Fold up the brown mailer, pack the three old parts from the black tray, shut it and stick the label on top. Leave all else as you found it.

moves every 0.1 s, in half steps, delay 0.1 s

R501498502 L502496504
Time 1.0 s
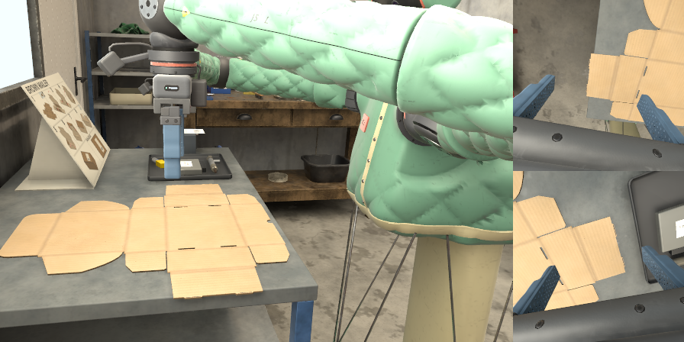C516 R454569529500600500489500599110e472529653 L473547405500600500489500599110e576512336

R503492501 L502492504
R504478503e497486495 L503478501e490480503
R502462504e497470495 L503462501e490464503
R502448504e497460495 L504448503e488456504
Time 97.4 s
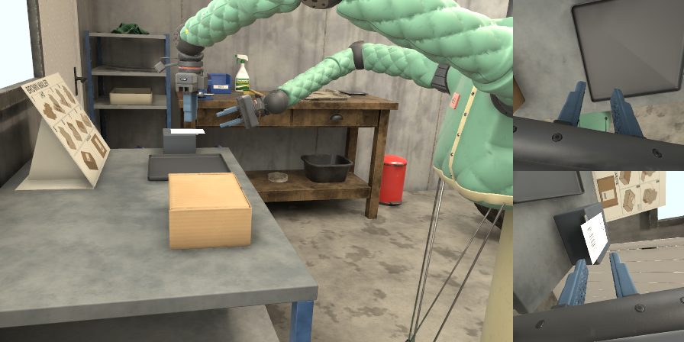C516 R471571640407531482470405494030e614510726 L457557560500600500519500598034e532471461

hold
R501500502499500503500 L505496502 B500500500
R485516496498498510500
R467532492497498517500
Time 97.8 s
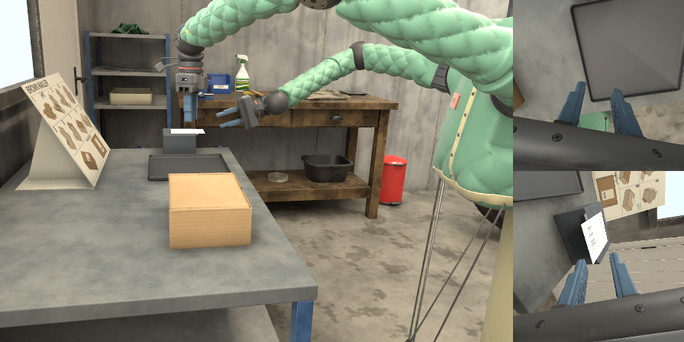C516 R471571641406529482471404495030e615510726 L458557561500600500519500598034e532471461

R454536489497498517500
R449530487496498515500
R455514486
R466500490e455512477
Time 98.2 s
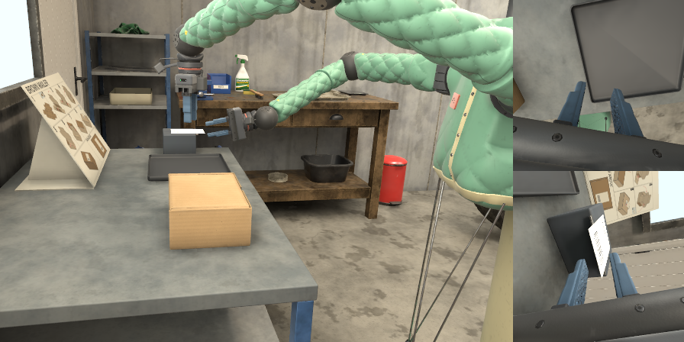C516 R460580639404518479482402497030e607521723 L457558560500600500519500598034e532471461

R479492495501500502500e464502482
hold
hold
R502496499500500500470
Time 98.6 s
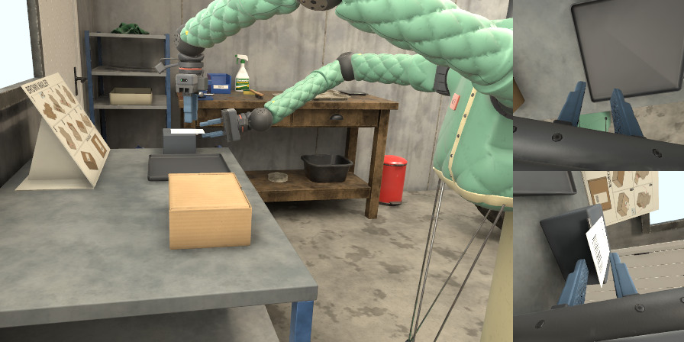C516 R456579638404517479483401496030e602522721 L458557560500600500519500598034e532471461

hold
hold
hold
R503498496
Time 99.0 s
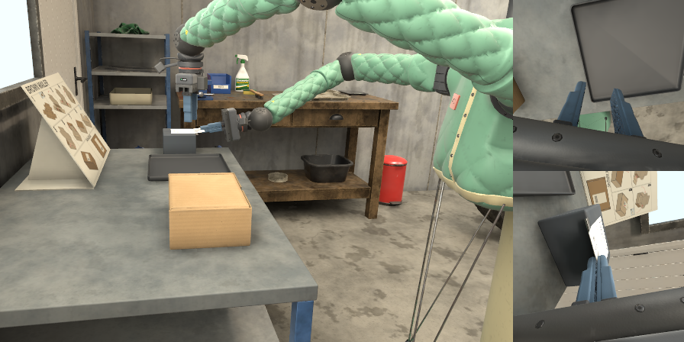C516 R456579638404517479484401497000e602521721 L457557560500600500519500598034e532471461

R505474497
R512444496 L502496495
R519418484 L505494473500496500500
R523408464e493458495 L509494446500494500500
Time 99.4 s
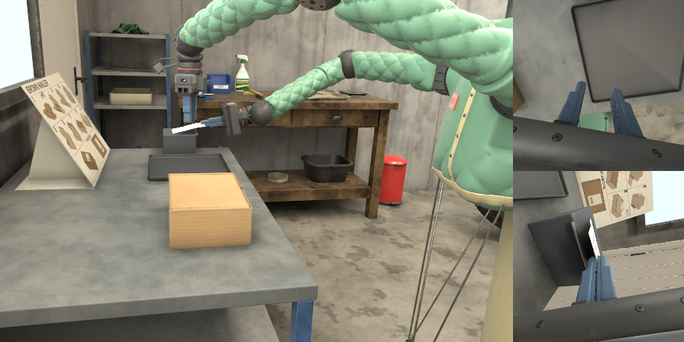C516 R457572638404517479483402497000e604519722 L457558560500600500518500598034e532471461

R521434434e466462481 L512496420500492500500e507502452
R518470406e442480468 L511498405500490500500e510500444
R517492394500502500500e430494461 L509498400500488500500e514502437
R517500394e425500457 L509500402500488500500e516506438
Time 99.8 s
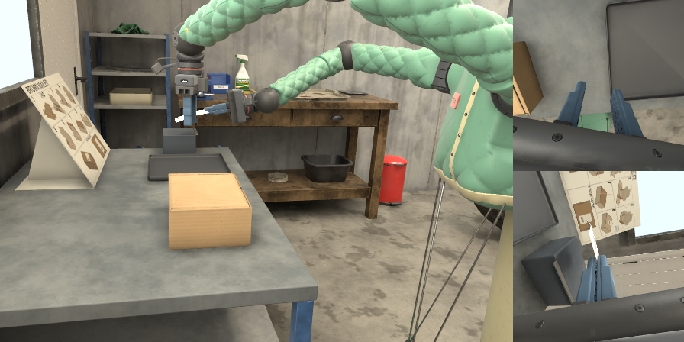C516 R461560622404517480483401496000e600510719 L459557542500600500511500599034e536469447

R517498391e422498451 L510496399500488500500e519506435
R521496394e422498447 L513496400500488500500e520508437
R521494394e421500443 L513494400500488500500e522508440
R519494390e417500436 L514496397500488500500e524510439
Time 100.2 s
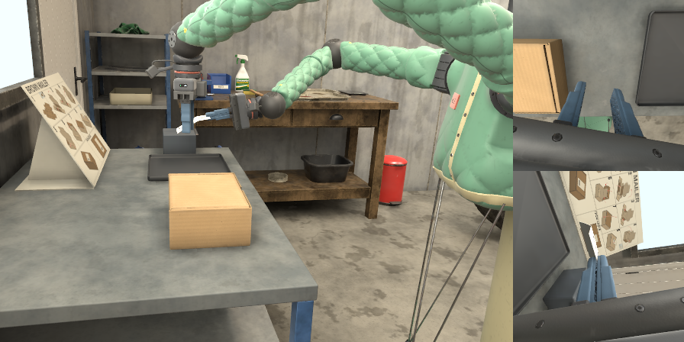C516 R465561598403517480483402497000e586509710 L461557520500600500502500600034e542467430

R518496393500502500500e419502431 L513498400500488500500e522512445
R518498393e419502426 L511496401500488500500
R518500393e422506423 L511496401500488500500e522542431
R520496392e423508417 L511496401500488500500e524548430
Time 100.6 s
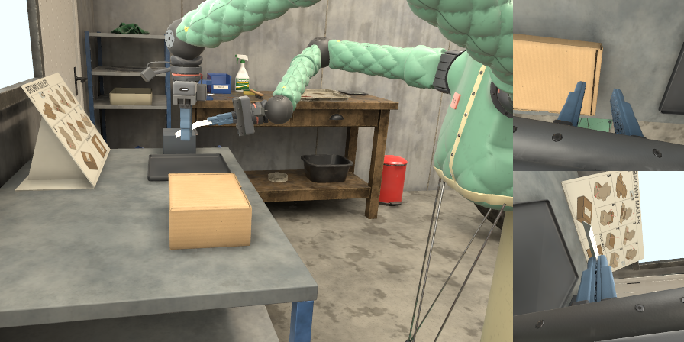C516 R468561574403517481483402497000e569508697 L463557498500600500493500600034e551467414

R518496393e427508411 L510500403497488499500
R518496393e430506412 L510494417498490501500
R520496396500502500500e433510410 L510496439500492500500
R520496396e436512402 L507496456500494500500
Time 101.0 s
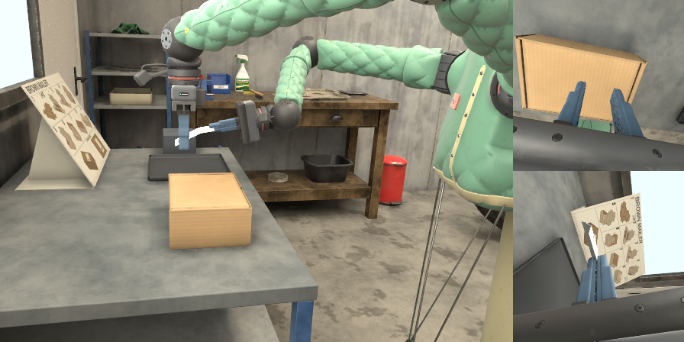C516 R472560550403517481483402497000e554509679 L465557478499600500485500599034e559472399

R518502397e442518401 L506500477
R517496395e447516401
R519496399e453516401
R521498398e457518394
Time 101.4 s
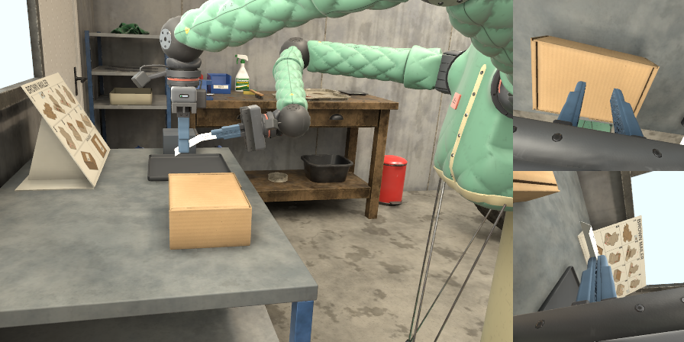C516 R475561527403517482483402497000e541510658 L465557474500600500483500599034e562473395

R522498395e461520394
R521496394e466518390
R521500394500502500500e469518388
R521500398e475522392
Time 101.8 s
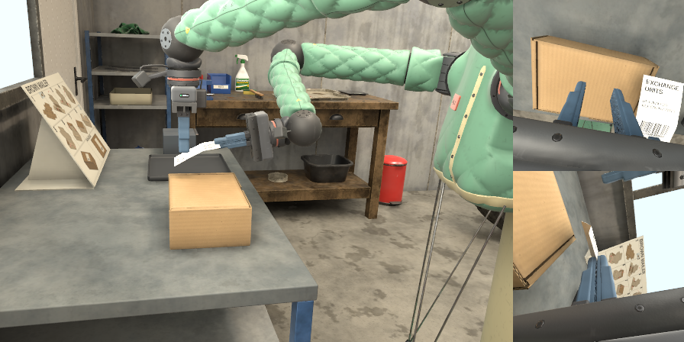C516 R479561503403517483483402497000e532512636 L465557474500600500483500599034e562473395

R520502405e482522404
R519502412e486522409 Le485510510
R516500432e492520426
R512500452e496516446
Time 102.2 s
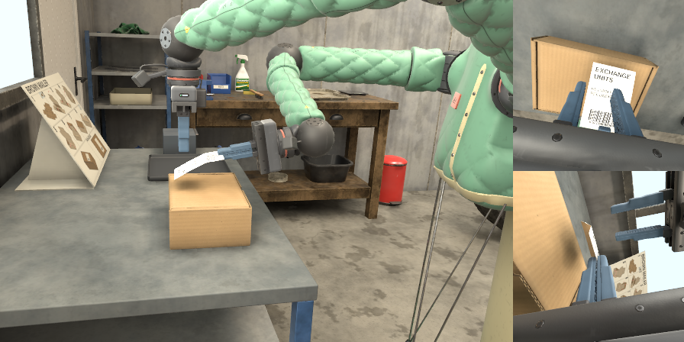C516 R483562482403518483483402497000e528515613 L465557474500600500483500599034e562472395

R508496476
hold
R502498504
R501496502
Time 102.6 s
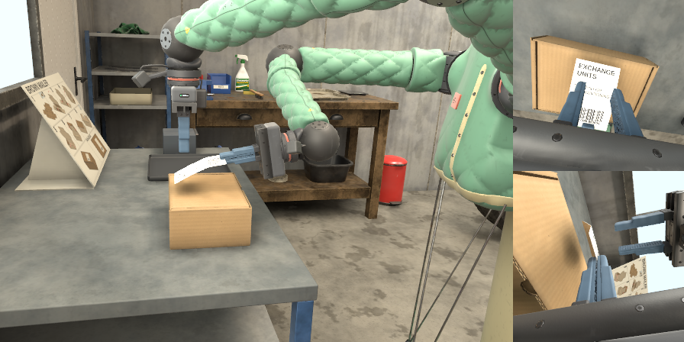C516 R484563477403517483483402497000e528516607 L466557474500600500483500599034e561472395

hold
hold
R502498504
L502496504
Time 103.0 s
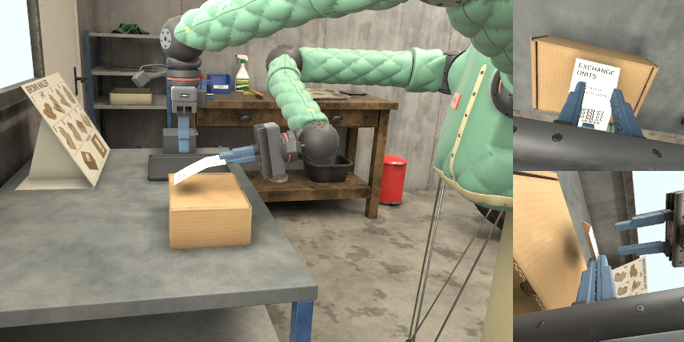C516 R484563477403517483483402497000e528516607 L465557474500600500483500599034e562473395

R503496505
hold
hold
hold
R504516500 L504512503
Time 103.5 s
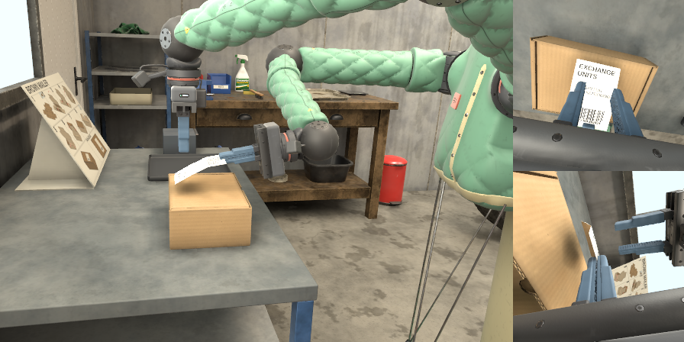C516 R484563478403518483483402497000e528516607 L465557474500600500483500599034e561473395

R507534501498498501500 L504528503
R508538503 L503542501
R509530505e500522491 L503548501
R513526503 L504552503e478556500
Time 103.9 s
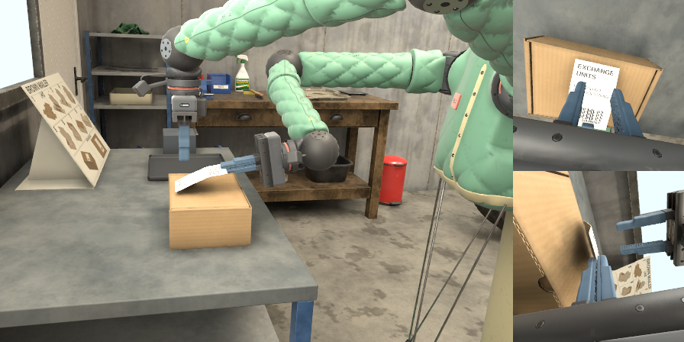C516 R485569477403517482483401498000e528521607 L465563474500600500483500599034e560475395

R513520503 L504552503500498500500e476560501
R510516502 L503542501e479544506
R505508502 L503530501
R504502503 L503524501
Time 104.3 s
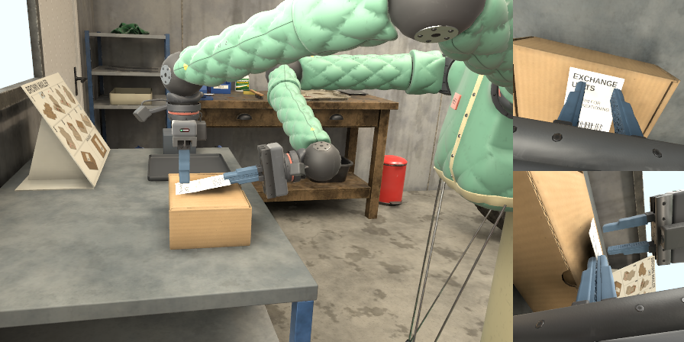C516 R487574478403517482483401497000e528523606 L465575474500600500482500598034e558484394

R504496503500500500514 L503518501
L504508503
R505492502
R518490505
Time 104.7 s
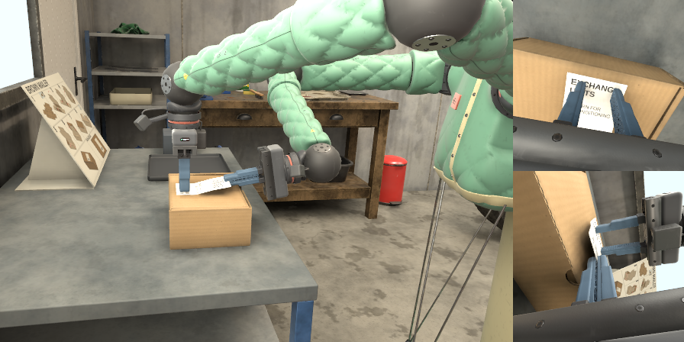C516 R487575478403517482483401497010e528524606 L466578474500600500482500598034e557486394

R533488508
R555492511
R567502514e500508496
R547532510
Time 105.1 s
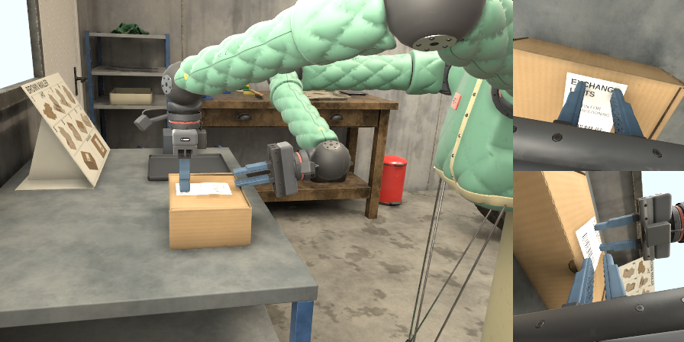C516 R494573479403517482483402497014e528524607 L466578474500600500482500598034e557486394

R515560504 L503504501
R491564500
R480544496e502528490 L505504502
R486522498 L518506505
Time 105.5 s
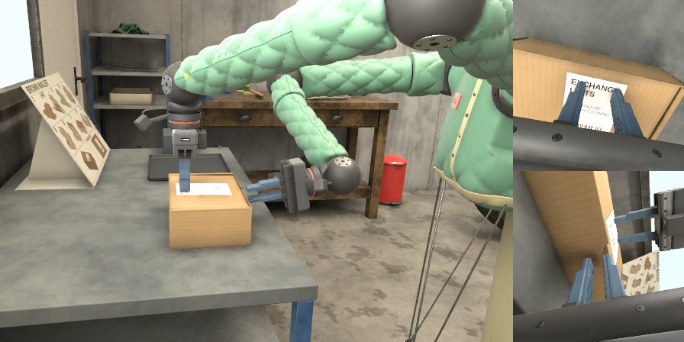C516 R499584480403517482483401497014e528531605 L466578474500600500482500598034e557486394

R496506502 L535506507
L552506510
R496498502 L563506514e507502492
L565506515
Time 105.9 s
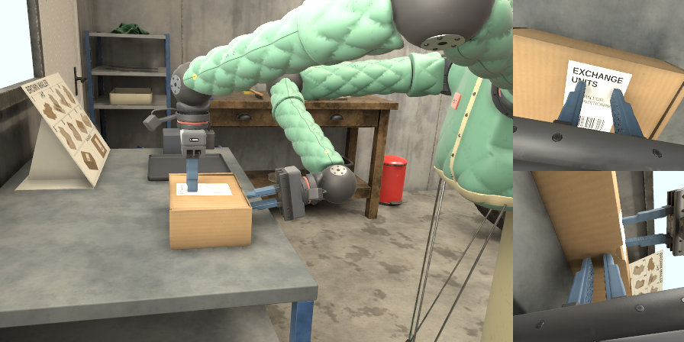C516 R497587480403517482483401498015e528532604 L471579475499600500482500598034e560486391

L563506514
L562506512
L557506512
L545506509e501504497
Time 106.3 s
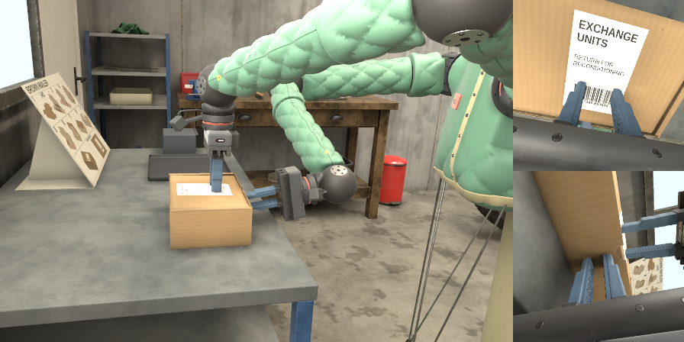C516 R497587480403517482483401497014e528532604 L483579477498600500482500598034e564485387

L533502508
L521480505
R501494502500500500536 L509452500501500497516
R526490507 L504424485
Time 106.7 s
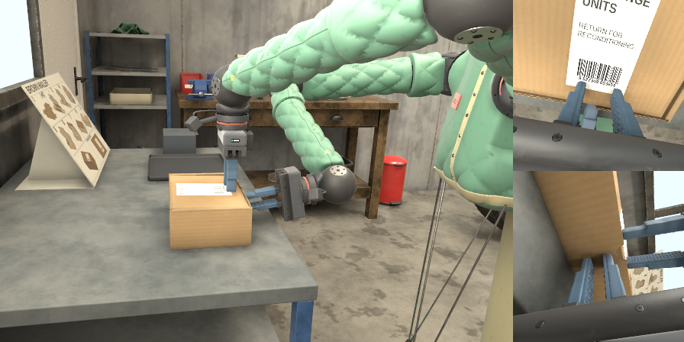C516 R497588480403517482483401497014e528532604 L490578478499600500482500598034e566483385

R551482517502500499500 L505414469e526478485
R559464538502500495500 L506416450
R553446557502500490500e501470555 L507426437
R539438570503500487500e503456570 L504438436
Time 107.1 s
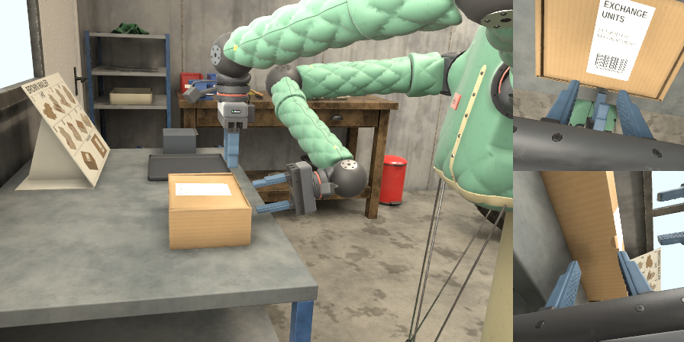C516 R505584483403519482482402497050e528531608 L490562471500600500482500598050e574479380

R529434573502502486500e506456580 L503446443
R524438571502502486500e511462577 L503458456e510500493
R520442564501500488500e512464570 L503470470e508504494
R517456552502500490500 L504484485
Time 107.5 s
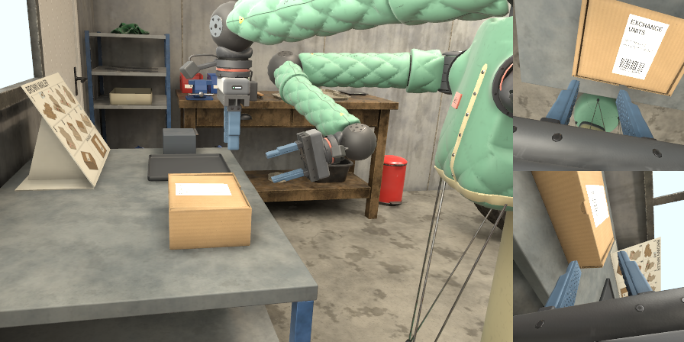C516 R512570498406529483472404495050e530521624 L491550459500600500482500598050e583478373

R513468536
R508482516501500497500 L503496501
hold
hold
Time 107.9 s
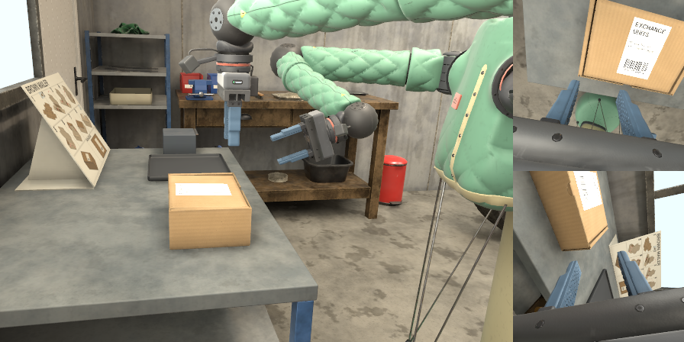C516 R515564506408534483467406494050e532516633 L491548456500600500482500598050e585478372

hold
hold
hold
L503496505
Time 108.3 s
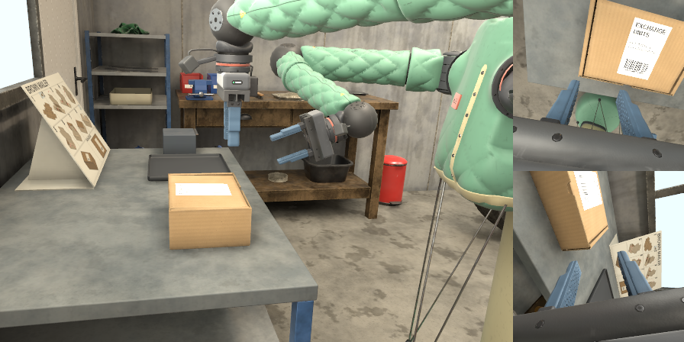C516 R515564506408534483467406494050e532516633 L491548456500600500482500598050e585478372

hold
hold
hold
hold
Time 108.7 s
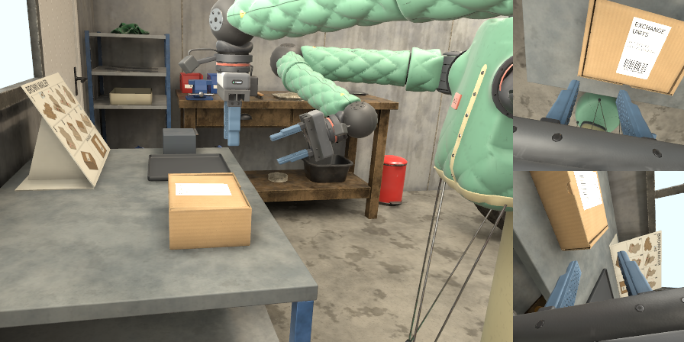C516 R514564506408534483467406494050e532516633 L491548457500600500482500598050e584478372

hold
hold
hold
hold
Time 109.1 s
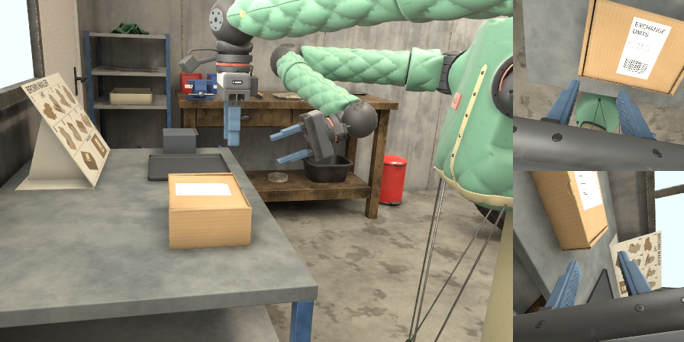C516 R515564506408534483467406494050e532516633 L491548457500600500482500598050e584478372

hold
hold
hold
hold
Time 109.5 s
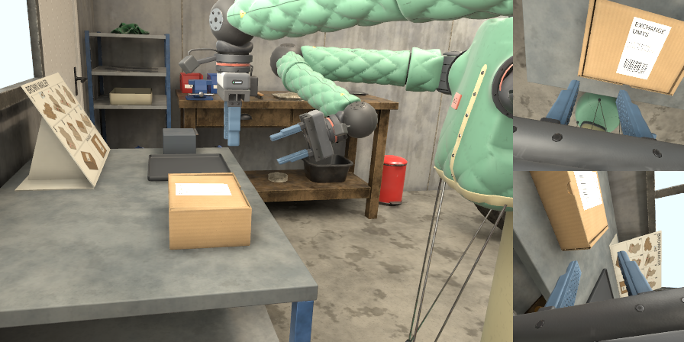C516 R515564506408534483467406494050e532516633 L491548457500600500482500598050e584478372

done
